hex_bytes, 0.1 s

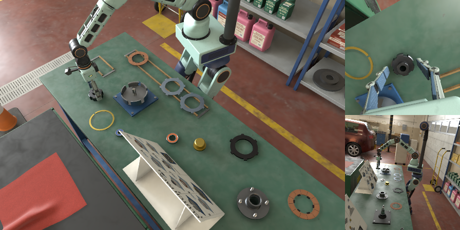R -430 1039 926, 0 100 0, -53 0 85, 91. Base. Camera 1077, -2 80 59, 100 3 0

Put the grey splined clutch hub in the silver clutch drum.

800800800800800800894800800800
